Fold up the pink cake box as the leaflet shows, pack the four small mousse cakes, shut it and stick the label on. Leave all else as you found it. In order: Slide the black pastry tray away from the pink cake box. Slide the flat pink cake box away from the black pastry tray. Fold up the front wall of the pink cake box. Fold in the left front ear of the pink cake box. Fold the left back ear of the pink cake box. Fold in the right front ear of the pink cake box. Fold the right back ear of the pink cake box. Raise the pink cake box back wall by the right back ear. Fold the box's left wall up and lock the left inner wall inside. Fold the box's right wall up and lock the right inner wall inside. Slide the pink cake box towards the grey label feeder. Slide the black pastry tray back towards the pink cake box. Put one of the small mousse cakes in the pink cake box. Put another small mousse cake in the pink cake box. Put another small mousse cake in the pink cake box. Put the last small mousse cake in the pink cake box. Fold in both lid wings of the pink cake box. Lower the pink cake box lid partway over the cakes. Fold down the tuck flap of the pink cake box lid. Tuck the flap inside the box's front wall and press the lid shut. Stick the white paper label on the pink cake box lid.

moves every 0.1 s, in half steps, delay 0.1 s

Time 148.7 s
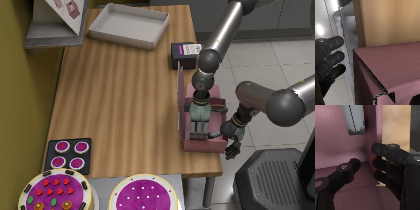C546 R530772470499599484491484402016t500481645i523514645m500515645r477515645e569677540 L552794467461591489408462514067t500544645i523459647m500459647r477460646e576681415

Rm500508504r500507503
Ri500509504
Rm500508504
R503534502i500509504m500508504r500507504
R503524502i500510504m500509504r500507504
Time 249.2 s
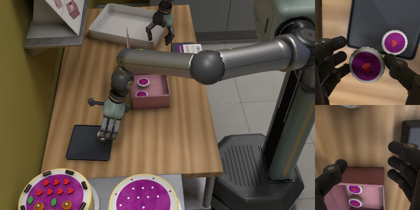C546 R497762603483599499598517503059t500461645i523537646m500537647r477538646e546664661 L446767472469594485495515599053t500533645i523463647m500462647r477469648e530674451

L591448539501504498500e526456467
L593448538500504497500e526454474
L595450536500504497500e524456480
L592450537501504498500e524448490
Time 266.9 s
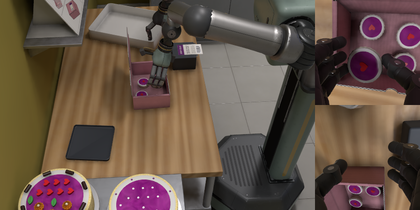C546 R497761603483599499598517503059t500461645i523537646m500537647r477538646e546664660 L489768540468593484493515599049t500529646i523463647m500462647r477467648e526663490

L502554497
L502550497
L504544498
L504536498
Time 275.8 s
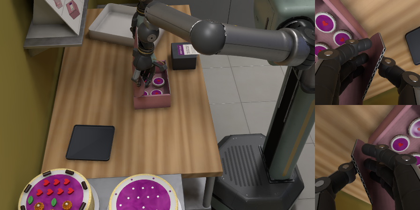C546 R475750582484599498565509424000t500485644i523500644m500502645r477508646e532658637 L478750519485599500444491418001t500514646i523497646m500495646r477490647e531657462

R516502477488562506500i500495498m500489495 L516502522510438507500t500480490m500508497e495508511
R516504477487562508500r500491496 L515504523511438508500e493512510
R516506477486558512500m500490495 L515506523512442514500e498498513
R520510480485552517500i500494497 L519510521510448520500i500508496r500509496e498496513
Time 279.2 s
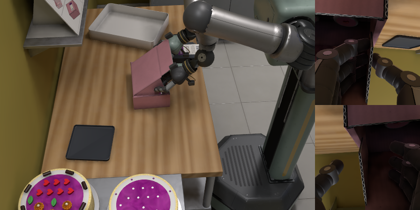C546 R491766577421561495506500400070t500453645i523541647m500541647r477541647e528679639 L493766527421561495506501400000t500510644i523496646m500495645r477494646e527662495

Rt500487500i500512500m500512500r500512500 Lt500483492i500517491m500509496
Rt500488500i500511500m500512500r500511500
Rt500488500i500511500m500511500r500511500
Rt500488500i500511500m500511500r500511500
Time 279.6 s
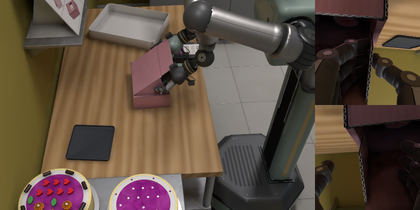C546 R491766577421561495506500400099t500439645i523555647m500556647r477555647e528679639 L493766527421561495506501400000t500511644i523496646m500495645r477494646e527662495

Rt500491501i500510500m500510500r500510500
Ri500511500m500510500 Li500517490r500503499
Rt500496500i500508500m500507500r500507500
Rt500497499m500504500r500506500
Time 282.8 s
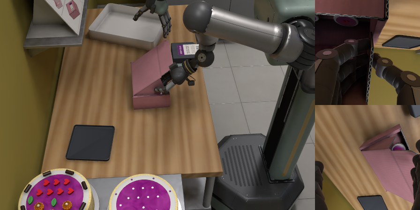C546 R488729580479597509592522469126t500424645i523574647m500574647r477574647e543634633 L493766527421561495506500400000t500511644i523496645m500495645r477494646e527662495

R482514395497440488500
R497516416496460492500
R510518438498482496500
R517518456
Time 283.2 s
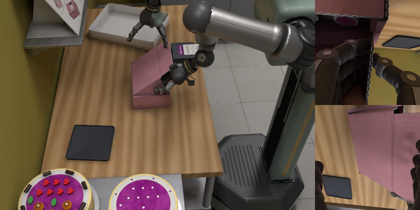C546 R485733560486599500599514504126t500424645i523574647m500574647r477574647e536638620 L493766526421561495506501400000t500511644i523496645m500495645r477494646e527662495

R519518464499498502500
R514512478
hold
L503500500
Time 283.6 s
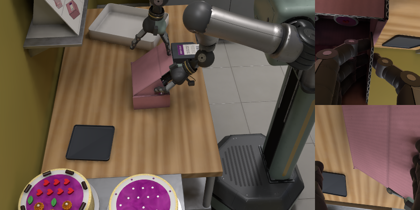C546 R488736554486599499599514506126t500424645i523573647m500573647r477573647e534639615 L493766526421561495506500400000t500511645i523496645m500495645r477494646e527662495

Rm500501499r500501499
Ri500501499 Lt500488495i500515492m500507497r500502499
Lt500496499i500505498m500502499r500501500e502492497
Lt500501500i500499500m500499500r500499500
L503498500e503490500
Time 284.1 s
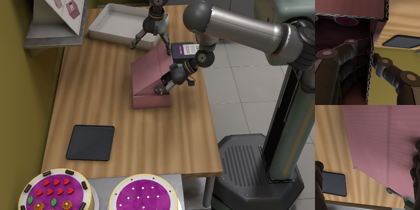C546 R488736554486599499599514506126t500424645i523573647m500574646r477574647e534640615 L493766526421561495506500400000t500511645i523496645m500495645r477494646e527662496

Lt500501500m500499500r500499500
Li500500499r500499500
Ri500502500 Lt500503500i500498500m500497500r500497500
L503498500t500507499i500490500m500493500r500491500
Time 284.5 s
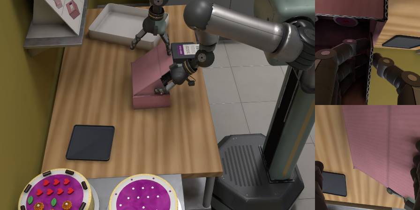C546 R488736554486599499599514506126t500424645i523574646m500574646r477574647e534640615 L493766526421561495506500400002t500513645i523494646m500493645r477493647e528661497

Lt500509500i500487501m500490501r500490500
Lt500506500i500490501r500492500
Lt500502500m500494501
hold
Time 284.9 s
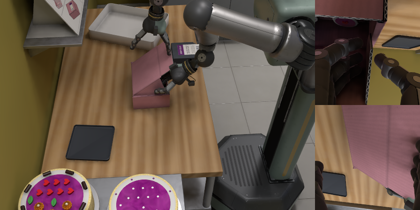C546 R488736554486599499599514506126t500424645i523574647m500574646r477574646e534640615 L493766526421562495506500400017t500520645i523483646m500485646r477484647e528661497

Lr500499500
Ri500502499 Le502494501
Le504490505
L504496501
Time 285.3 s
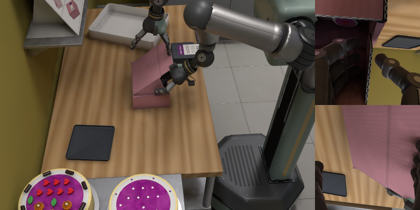C546 R488736554486599499599514506126t500424645i523574647m500574646r477574646e534640615 L493766526421562495506500400020t500520645i523482646m500482646r477482647e528660497

L509496501
L524490500500500493500
Ri500501499 L543482499501500486500e509470484
L550480499501500481500e508464469
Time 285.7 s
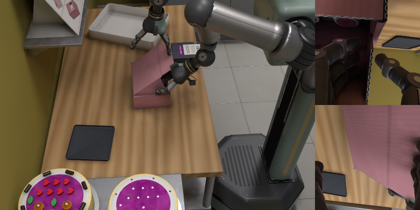C546 R488736554486599499599514506126t500424645i523575647m500574646r477574646e534640615 L495765527422563495506500400020t500520645i523482646m500482646r477482647e529658498

L549482501502498477500e505468452
L546484498502498470500e507470433
L541486498502500467500e508472424
L532490483503500472500e508484421
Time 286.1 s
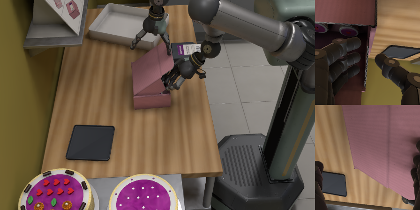C546 R488736554486599499599514506126t500424645i523574646m500574646r477574646e534640615 L506762527435576495507500400020t500520645i523482646m500482646r477482647e531651489

L525494466501500478500e503502411
Ri500499500 L516492445501500481500
R504502498 L510494428501500481500
R511520488500500503500 L508492417502500477500
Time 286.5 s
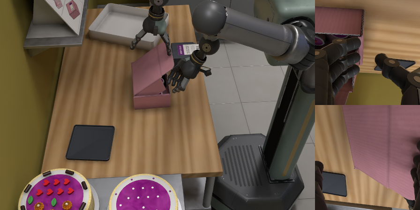C546 R488736554486599499599514506126t500424645i523575646m500574646r477574646e534640615 L511760520449586497506500400020t500520645i523482646m500482646r477482647e532649470

R520540480500500507500 L499490416504500474500
R529548477500500507500 L467478437518504479500e568516352
R531546481500500507500 L432464461533506485500e578530359
R529540484500500507500m500500501 L414458472544508487500e576540382
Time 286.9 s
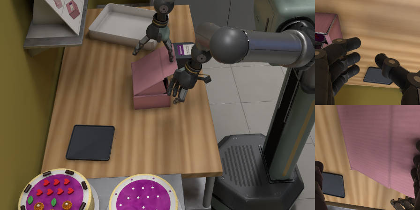C546 R491743550482598499598518506126t500424645i523574646m500574646r477574646e531643613 L509758504465593503505505400020t500520645i523482646m500482646r477482647e543650440

R523534485500500507500 L412462475545508488500
R521530485499500509500 L410474484545508488500
R518528486499500509500i500500501e492510480 L412492495545510488500
R515528486498500506500 L411510507545510488500
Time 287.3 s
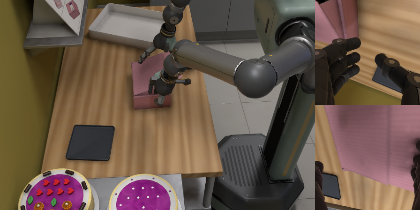C546 R496751546477597499597523506126t500424645i523574646m500574647r477574646e529646610 L490750499475590536502538407020t500520645i523482646m500482646r477482647e556660421

R515526486498500506500m500500499 L414526517547508487500
R511518491 L415540525547508487500
R506504499 L417548533547508490500
R497484500500500497500 L425552539541506491500
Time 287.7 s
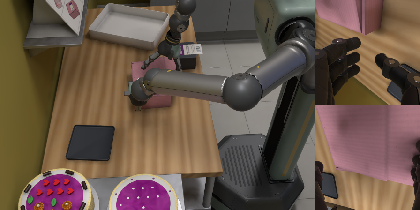C546 R499757543473596498596527506126t500424645i523574647m500573647r477574646e528648607 L470755502487574566501567426020t500520645i523482646m500482646r477482647e548674424

R491468499500500490500 L437552546534506490500
R488460496499500487500 L459548557524504495500
R488460496501500486500i500500499 L480548565514500498500
R491460496502500484500 L494544570
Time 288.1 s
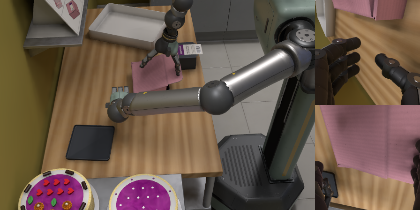C546 R497752542479598498598521506126t500424645i523574647m500574646r477574646e529646607 L456766512495555583503583445020t500520645i523482646m500482646r477482647e536693439

R489460495502500484500 L499544573
R487460493502500484500i500501500 L500544572
R491462496501500481500 L501542567
R510478497501500478500 L509528546
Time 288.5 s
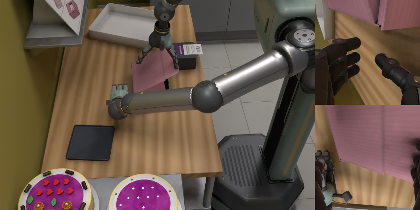C546 R494743541491600500599509506126t500424645i523574646m500574646r477574646e530644605 L455776527495553585504585447020t500520645i523482646m500482646r477482647e532702449

R532496501500500476500 L521514522
R544508500502500474500e495510484 L525504503
R546508501502502474500 L524502500e504494488
R530504500502500484500 L516500502
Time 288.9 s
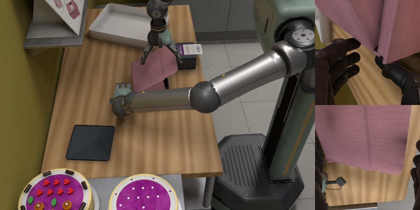C546 R499741541509600500599491506126t500424645i523574646m500574646r477574646e530644602 L458781533495553585504585447020t500520645i523482646m500482646r477482647e532705450

R510502503500500493500
hold
hold
L504498501
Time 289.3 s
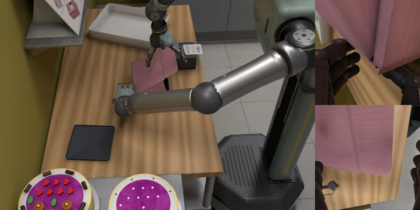C546 R503742541517599501598483506126t500424645i523574646m500574646r477574646e529645601 L459781533495553585504585447020t500520645i523482646m500482646r477482647e532704449

hold
R503498502
R504500505
hold
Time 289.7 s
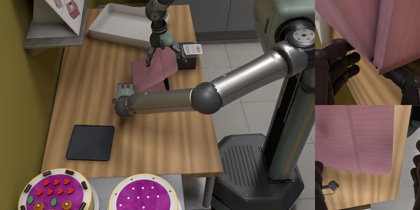C546 R503742541517599501598483506126t500424645i523574646m500574646r477574646e529645601 L459781533495553585504585447020t500520645i523482646m500482646r477482647e532704449

R503498502
hold
hold
R499512504500498517500
R494524508500498534500
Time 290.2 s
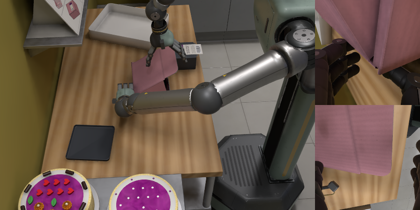C546 R503742541517599501598483506126t500424645i523574646m500574646r477574646e529645601 L459781533495553585504585447020t500520645i523481647m500482646r477482647e532704449

R493524510497498538500
R491520509496500529500
R488514503498500516500
R483510500500500507500
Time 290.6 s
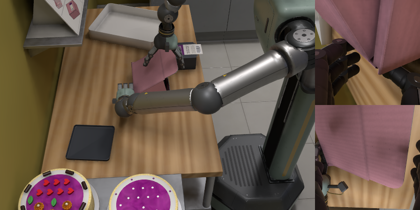C546 R501747542493600500600507507126t500424645i523574646m500574646r477574646e529645607 L460781533495553585504585447020t500520645i523482646m500482646r477482647e532704449

R493516500499500509500
R510524503498500513500
R519530504499500519500m500499501
R519532504499500519500i500498501r500498501
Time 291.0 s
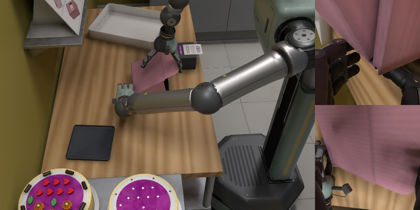C546 R499751542486599499599514507126t500424645i523576646m500575646r477576646e528647607 L459781533494553585504585447020t500520645i523481647m500482646r477482647e532704449

R518536503499500519500r500497501
R513538502498500516500i500497501m500497502r500497502
R503534502498500506500m500496502r500496502
R492526501501500496500i500496502e491518491
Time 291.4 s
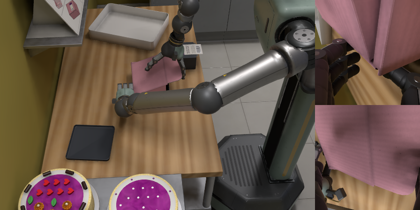C546 R503758542474596498596526507126t500424645i523576646m500577646r477576646e527650606 L459781533494553585504585447020t500520645i523482646m500482646r477482647e532704449

R480514500503500482500m500494502r500495502e493514493
R471504499502500477500i500495502r500494502e495514494 L508500503500502500500
R476500500501500486500m500492503r500492503
R484498501i500492503
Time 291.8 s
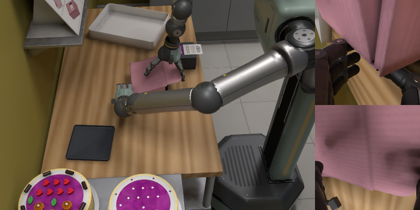C546 R501762542483599499598517507126t500424645i523578645m500578645r477578645e526652605 L458781532493553584504585447020t500520645i523482646m500482646r477482647e532704449

R489498502499502502500i500490504m500489504r500489505
Ri500490505m500488505r500488505 Li500498501
Ri500489505m500488505r500487505
R489502502499502504500m500488505r500487506
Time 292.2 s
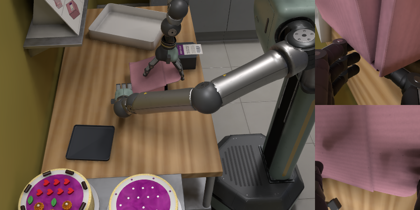C546 R500762542489599499599511508126t500424645i523578645m500578645r477578644e526653605 L458781532493553584505585447020t500520645i523482646m500482646r477482647e532704449

R493504503499502512500i500487505m500487505r500487506
R500508503499502519500i500487505m500487505r500486506
R500512503499500522500i500487504
R499514502499500522500i500489504m500489504r500486505
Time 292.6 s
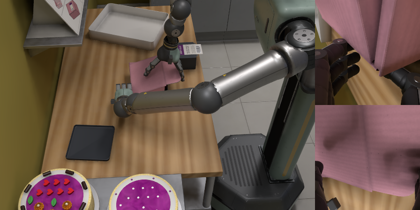C546 R501762542483599499598517507126t500424645i523575646m500575646r477576646e526653605 L458781532493553584505585447020t500520645i523482647m500482646r477482647e532704449

R499516502499502519500r500487504 Li500497500
R498518503497502518500
R496518502498502516500m500492503
R494518501499502514500i500494502m500493503
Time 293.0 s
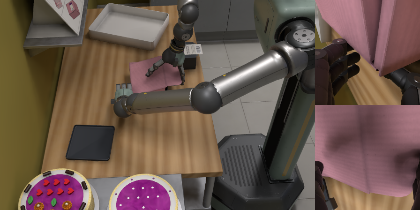C546 R503766542472596498596528507126t500424645i523571648m500571647r477572648e525654604 L458781532493553584505585447020t500520645i523482647m500482646r477482647e532704449

Ri500495502m500494503r500492503
Rm500495502r500493502
R492498501499500504500i500497501m500495502r500494502
Ri500497501
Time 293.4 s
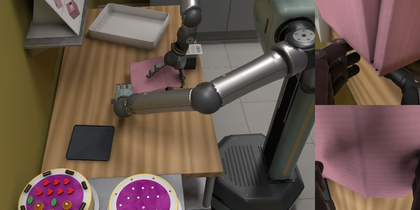C546 R503768542467594498594533507126t500424645i523571648m500572648r477571648e525655602 L458781532494553584505585447020t500520645i523481646m500482646r477482647e532704449

Ri500497501m500495501r500495502
Ri500498501m500496501r500496502
hold
Ri500498501m500497501r500496502
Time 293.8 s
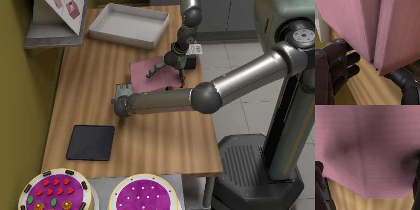C546 R503768542466594498594534508126t500424645i523572647m500572647r477572647e525655602 L458781532494553584504585447020t500520645i523481646m500482646r477482647e532704449

R484502501499502502500i500498501m500497501r500495502
R468506499500502500500m500497501
R457500498i500497501r500494502
R454490499500500497500m500497501
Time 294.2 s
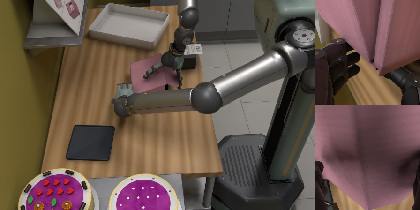C546 R499769542467594498594533507126t500424645i523573647m500572647r477573647e524656602 L459781532494553584504585447020t500520645i523481646m500482646r477482647e532704449

R457482498499500494500i500498500m500498501
R457480498500502493500m500499501r500497501
R460480498500502500500
R464482499500500507500i500501500m500500501r500498500e501494491
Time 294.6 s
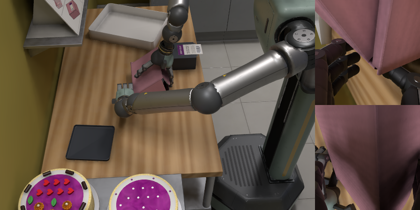C546 R490766542471596498595529507126t500424645i523572647m500573647r477572647e524656603 L459781533494553585504585447020t500520645i523481647m500482646r477482647e532704449

R464482499498500513500m500499500e503490492 Li500499501
R467484498498500516500i500502499m500499500r500499500e502494494
R477488501499500512500i500501500
Ri500501500r500500501
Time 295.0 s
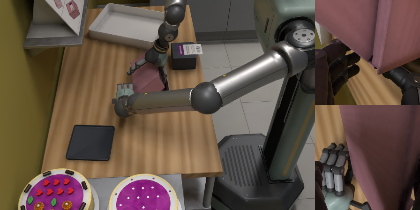C546 R482763541463593497592538507126t500424645i523573647m500573647r477572647e525654602 L459781533494553585504585447020t500520645i523480647m500482646r477482647e532704449

R499498502m500499500 Li500501500
Rr500499501
hold
hold
R520488502500500493500m500500501
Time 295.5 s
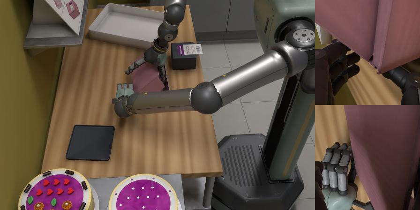C546 R482763541462592497592538507126t500424645i523575647m500573647r477574647e525654602 L459781533495553585504585447020t500520645i523481647m500482646r477482647e532704449

R539478504502500484500r500498500 Li500500499
R545470506502500487500 Li500501499
R546464504500498493500m500499500r500499500
R545458506
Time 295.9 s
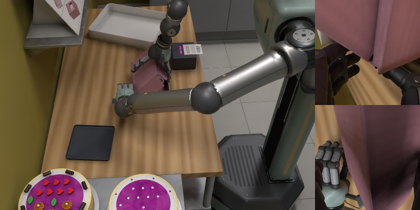C546 R489758542469595498595531507126t500424645i523574647m500574647r477573647e526651604 L459781533495553585504585447020t500520645i523481646m500482646r477482647e532704449

R544452504500500503500r500501500
R545450506500502507500
R545454503500500507500m500501500r500501500
R529470504499500504500
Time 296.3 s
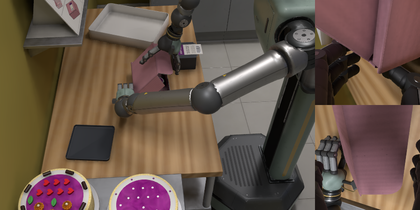C546 R498748542466594497594534507126t500424645i523574647m500573647r477574647e530644607 L459781533495553585504585447020t500520645i523481646m500482646r477482647e532704449

hold
hold
hold
hold
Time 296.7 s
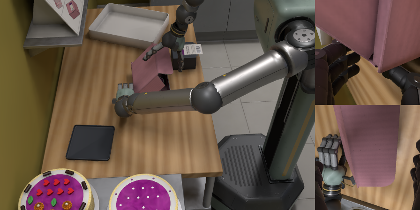C546 R500746543465594497593535507126t500424645i523574647m500574647r477574647e531642608 L459782533495553585504585447020t500520645i523481646m500482646r477482647e532704449

hold
R504480501501500498500t500504500i500496500m500496500r500497500e507488500
R504462501501500496500t500507500i500493500m500493500r500493500e514478505
R504454501t500510500i500491500m500491500r500491500
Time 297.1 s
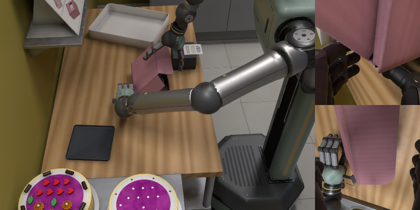C546 R501743542466594498594534507126t500427645i523571647m500571647r477572647e532641608 L459782533495553585504585447020t500520645i523482646m500482646r477482647e532704449

R502456501501500496500t500510499i500490499m500490499r500490499
R499456502501500496500t500509499i500490499m500490499r500490499
R494460501499500494500t500508500i500490500m500490500r500490500
R487472501499500492500t500507500i500490500m500490500r500490500
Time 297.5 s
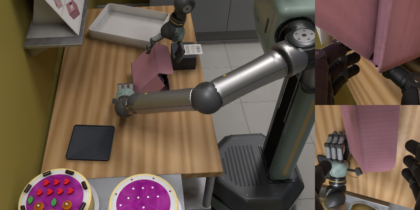C546 R500734542469595498595531508103t500438645i523558646m500558647r477558646e535636610 L460781533495553585504585447020t500520645i523482646m500482646r477482647e532704449

R480486500501500488500t500506500i500489500m500489500r500489500
R473496500502500487500t500507500i500495500m500490500r500495500
R468502497502500487500t500508500i500495500m500496500r500495500
R467502498502500487500t500509500i500496500m500497500r500496500
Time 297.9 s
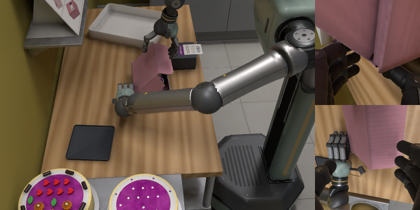C546 R495731542478598498597522508084t500445645i523549647m500546647r477549646e535636610 L459781533495553585504585447020t500520645i523482646m500482646r477482647e532704449

R470502498501500488500t500499500i500498500r500498500
R483500500500500493500t500506500i500494500m500493500r500494500
R496498502500500497500t500501500i500498500m500499500r500498500
R503498502t500504500
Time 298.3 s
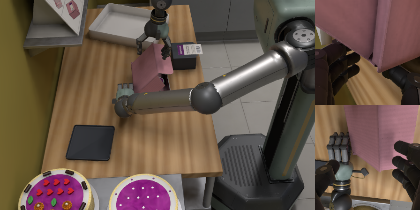C546 R489732541486599499599514508075t500450645i523544647m500542647r477544646e533638606 L459782533495553585504585447020t500520645i523482646m500482646r477482647e532704449

Rt500505500i500498500m500499500r500498500
R504502501500500500500t500501500i500501500m500501500r500501500
R507520500500500490500t500501500i500501500r500500501 L502498501
R513540502501500478500t500501500r500501500
